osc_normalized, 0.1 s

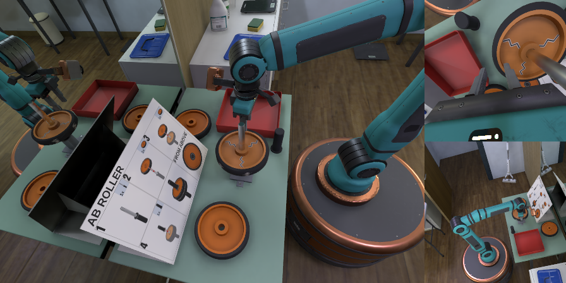R 496 171 183, 1 0 -100, 2 100 0, 38. Camera 368 645 734, 30 -53 -79, -93 -35 -12

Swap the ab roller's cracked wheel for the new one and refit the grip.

[0.001, -0.003, -0.043, 0.000, 0.000, 0.000, 0.31]
